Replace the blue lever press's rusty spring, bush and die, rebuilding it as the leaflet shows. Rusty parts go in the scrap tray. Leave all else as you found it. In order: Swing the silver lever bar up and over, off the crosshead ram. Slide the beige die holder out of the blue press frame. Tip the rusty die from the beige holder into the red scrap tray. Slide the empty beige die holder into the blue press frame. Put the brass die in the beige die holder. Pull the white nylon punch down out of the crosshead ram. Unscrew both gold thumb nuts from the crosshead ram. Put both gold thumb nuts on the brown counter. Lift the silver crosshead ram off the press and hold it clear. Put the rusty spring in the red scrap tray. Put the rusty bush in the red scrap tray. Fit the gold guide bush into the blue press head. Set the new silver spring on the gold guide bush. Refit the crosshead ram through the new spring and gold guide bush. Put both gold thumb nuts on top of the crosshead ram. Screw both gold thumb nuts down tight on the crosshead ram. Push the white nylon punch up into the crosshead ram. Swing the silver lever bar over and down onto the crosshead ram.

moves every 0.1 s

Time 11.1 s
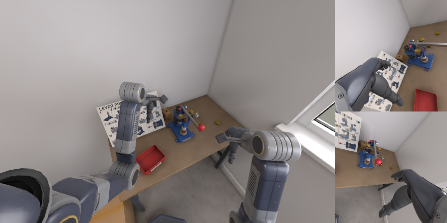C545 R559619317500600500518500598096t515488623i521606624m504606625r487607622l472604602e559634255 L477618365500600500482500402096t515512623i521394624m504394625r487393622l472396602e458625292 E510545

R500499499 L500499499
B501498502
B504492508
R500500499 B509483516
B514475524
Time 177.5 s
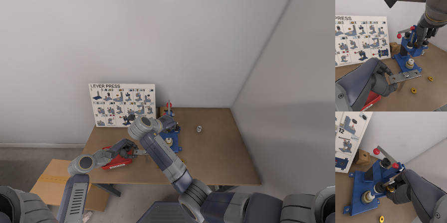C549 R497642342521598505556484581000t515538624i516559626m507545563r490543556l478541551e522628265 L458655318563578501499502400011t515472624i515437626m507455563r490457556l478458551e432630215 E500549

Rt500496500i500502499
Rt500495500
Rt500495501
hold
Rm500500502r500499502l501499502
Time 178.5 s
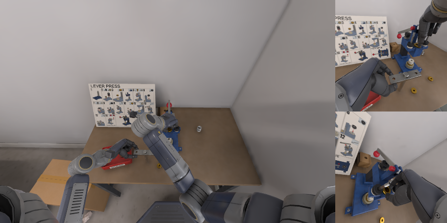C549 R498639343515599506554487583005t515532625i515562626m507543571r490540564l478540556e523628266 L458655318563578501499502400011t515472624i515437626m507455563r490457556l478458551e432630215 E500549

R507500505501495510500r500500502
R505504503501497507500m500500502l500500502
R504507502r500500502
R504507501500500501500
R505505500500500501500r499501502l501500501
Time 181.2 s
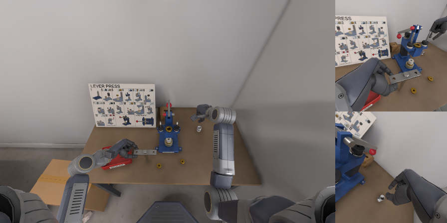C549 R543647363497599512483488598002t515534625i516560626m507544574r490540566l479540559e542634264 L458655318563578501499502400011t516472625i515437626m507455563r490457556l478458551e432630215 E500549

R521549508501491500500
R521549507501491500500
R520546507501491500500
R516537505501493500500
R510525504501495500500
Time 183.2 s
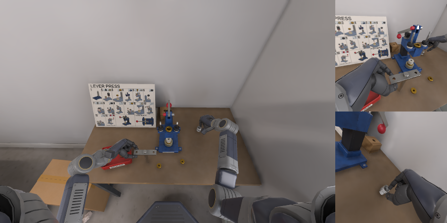C549 R553674368495599513467486594002t515534625i516560626m507544574r490540566l479540559e546634264 L458655318563578501499502400011t516472625i515437626m507455563r490457556l478458551e432630215 E500549

R498515503
R498514502
R500512501
hold
R500501499
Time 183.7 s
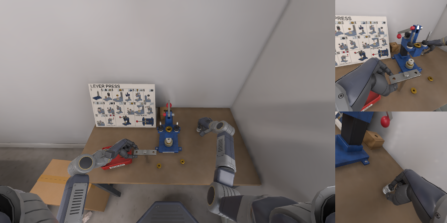C549 R552681369495599513467487593002t515534625i516560626m507544574r490540566l479540559e545633265 L458655318563578501499501400011t516472625i515437626m507455563r490457556l478458551e432630215 E500549

hold
hold
Rt500505500i501495500
Rt500506500i501494500
Rt500506500i501494500
Rt500506499i500494499
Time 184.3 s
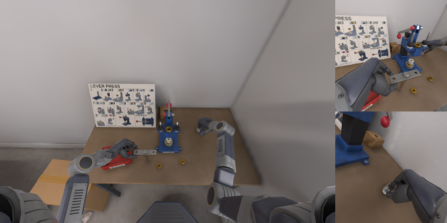C549 R552681369495599513467486593000t515538625i516555626m507544574r490540566l479540559e545634265 L458655318563578501499501400011t516472625i515437626m507455563r490457556l478458551e432630215 E500549

Rt501504498i501495498m500500499
Rt501508497i502491496m500500497r500500498l500500498
Rt501511496i502488495r500500497
Rm500500497l501500497
Rt502511496m500500497r500500497
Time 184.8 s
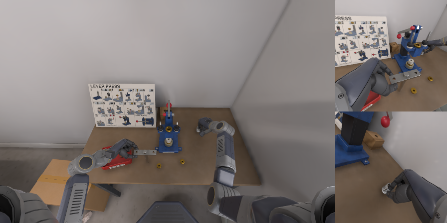C549 R552681369495599513467486593000t514540624i516553625m507544571r490540564l479540557e545634265 L458655318563578501499501400011t516472625i515437626m507455563r490457556l478458551e432630215 E500549

Rm500500497r500500497l501500498
R500498499m500500497r500500497l500500498
R500490499
R499480498m500500497r500500497l500500498
R496468491
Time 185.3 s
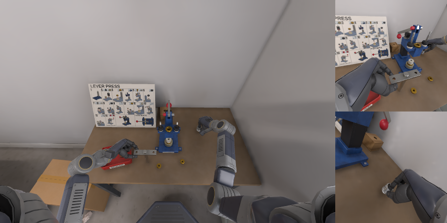C549 R552677369495599513467486593000t515540624i516553625m507544567r491540560l479540554e545634265 L458655318563578501499501400011t516472625i515437626m507455563r490457556l478458551e432630215 E500549

R491461482m500500497r500501497l500501498
R485464472 Lt500482495
R481469464500500500500
R479472461m500501498r499501499l500501499
R478473460
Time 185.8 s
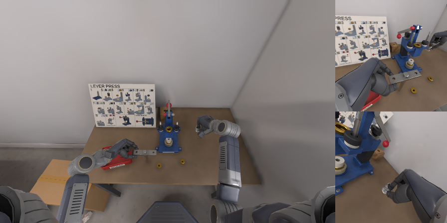C549 R544659354496599514467486593000t515540624i516553625m507544564r490541557l479541552e546636252 L458655318563578501499501400011t514472624i515437626m507455563r490457556l478458551e432630215 E500549

R478473460
R479473461r500502499
R479473461
R477473462
R472471468
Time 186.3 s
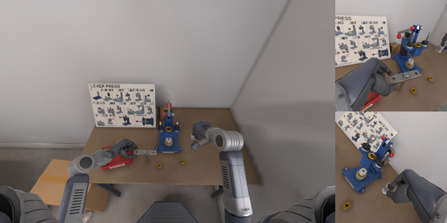C549 R532644334496599514467486593000t515540624i516553625m507545563r490543556l478542551e551637237 L458655318563578501499501400011t514472624i515437626m507455563r490457556l478458551e432630215 E500549

R467470477
R462472493
R459475508
R459479519
R461483524
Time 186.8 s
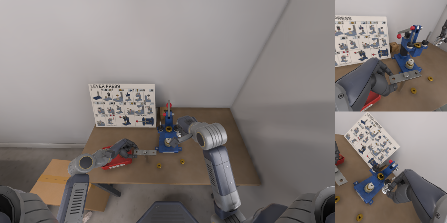C549 R514631331495599513467486593000t515540624i516553625m507545563r490543556l478542551e545636251 L458655318563578501499501400011t514472624i515437626m507455563r490457556l478458551e432630216 E500549

R467493523
R475504519
R486512513
R496515507 Lt502483495i503517494
R500511502
